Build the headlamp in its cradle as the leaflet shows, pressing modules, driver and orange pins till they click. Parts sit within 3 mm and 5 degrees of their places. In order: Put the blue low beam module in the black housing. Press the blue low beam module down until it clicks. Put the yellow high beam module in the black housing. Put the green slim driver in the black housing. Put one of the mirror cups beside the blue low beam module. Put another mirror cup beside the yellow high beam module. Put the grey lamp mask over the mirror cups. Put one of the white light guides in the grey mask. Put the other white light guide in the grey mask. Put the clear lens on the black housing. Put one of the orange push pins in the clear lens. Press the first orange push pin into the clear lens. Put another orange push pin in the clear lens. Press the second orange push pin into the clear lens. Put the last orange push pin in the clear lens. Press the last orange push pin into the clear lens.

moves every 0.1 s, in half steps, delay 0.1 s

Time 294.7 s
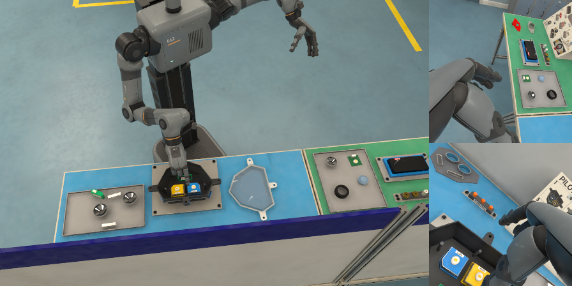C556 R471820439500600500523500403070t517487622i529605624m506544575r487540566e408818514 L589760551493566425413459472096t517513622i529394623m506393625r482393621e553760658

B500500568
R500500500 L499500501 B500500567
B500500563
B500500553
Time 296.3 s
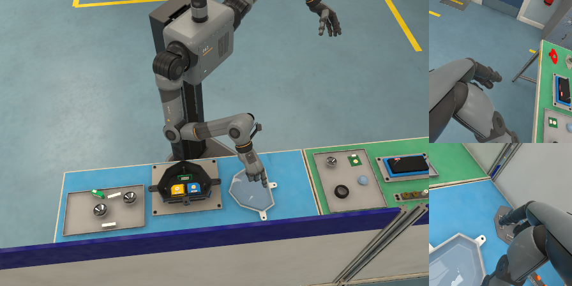C556 R541820428500600500549500413070t517487622i529605624m506544575r487540566e460818483 L623760569514566426424459450096t517513622i529394623m506393625r482393621e560760661

B565500499
B563500499
B559500499
B552500499
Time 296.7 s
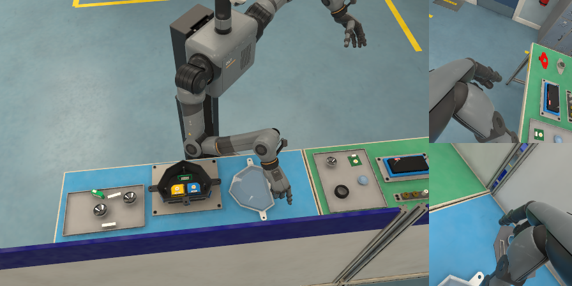C556 R563820411500600500549500413070t517487622i529605624m506544575r487540566e481818466 L646760551514566426424459450096t517513622i529394623m506393625r482393621e582760644

B543500499
B534500499
B524500499
B513500500
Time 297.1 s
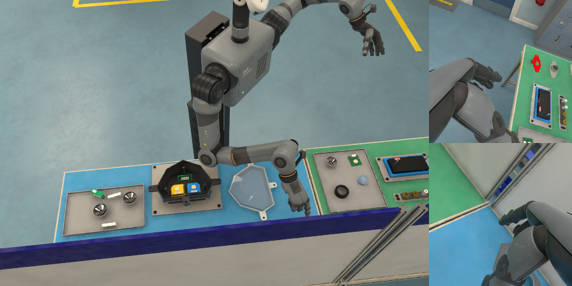C556 R575820401500600500548500412070t517487622i529605624m506544575r487540566e493818456 L658760541513566426424459450096t517513622i529394623m506393625r482393621e595760634

B504500499
B500500494
B499500486
B499500477
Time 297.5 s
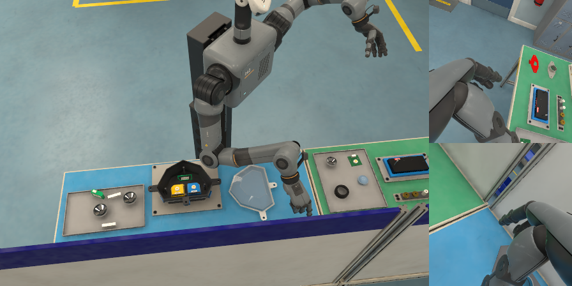C556 R572819400500600500547500412070t517487622i529605624m506544575r487540566e493818456 L658760539512565425423459451096t517513622i529394623m506393625r482393621e597760632

B500500470
B500500463
R499500499 L499500496 B500500458
B500500451
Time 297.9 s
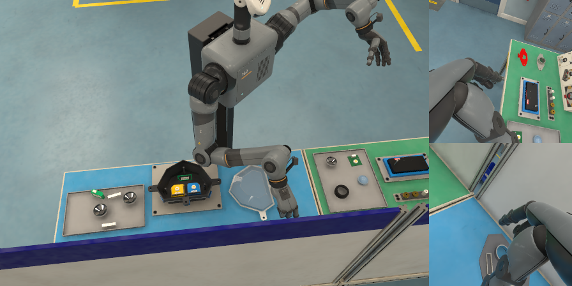C556 R558820394500600500537500407070t517487622i529605624m506544575r487540566e484818459 L658760522504566425418459460096t517513622i529394623m506393625r482393621e607760623

R496500501 B500500446
B500500440
R499500499 L500500497 B500500436
B500500430
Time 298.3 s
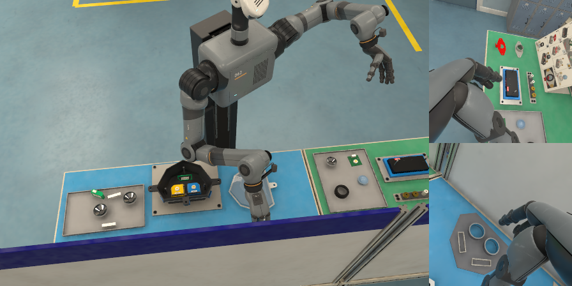C556 R531820389500600500520500402070t517487622i529605624m506544575r487540566e470819465 L652760497491566425412459475096t517513622i529394623m506393625r482393621e620760604

R499500499 B500500426
B500500423
B500500421
B500500418
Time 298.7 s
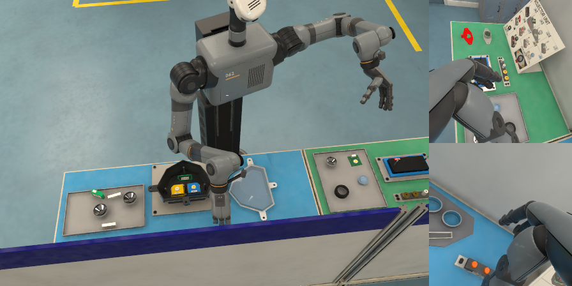C556 R496820388500600500497500400070t517487622i529605624m506544575r487540566e455818476 L639760466474566429409459496096t517513622i529394623m506393625r482393621e633760578

B500500416
B500500415
B500500415
B500500416
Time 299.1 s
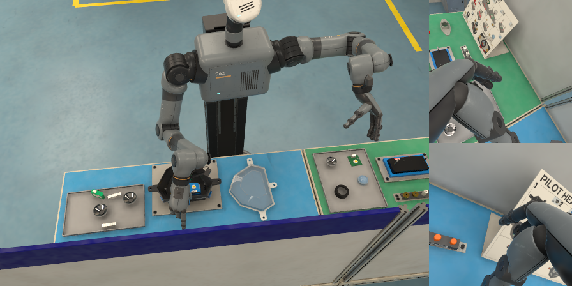C556 R459820397500600500472500404070t517487622i529605624m506544575r487540566e441818493 L617760436457566438411459519096t517513622i529394623m506393625r482393621e639760546

B500500417
B500500418
B500500421
B500500424
